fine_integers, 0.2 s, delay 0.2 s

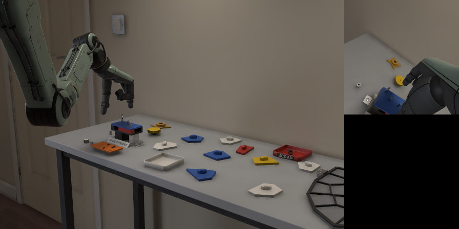R 618 293 132, 2 0 -100, 100 -5 2, 70, tips 19 -6 149, 19 113 150, 8 52 90, -13 48 80. Camera -401 -961 499, 70 68 -24, 69 -72 -1
61829,29314,13200,22641,21511,191,6983,1929,-630,14851,1944,11306,15028,770,5220,8970,-1316,4841,7964

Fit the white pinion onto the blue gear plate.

56997,33754,13171,24644,18849,276,5174,1949,449,14830,1931,9557,14066,769,5218,8957,-1314,4842,7975
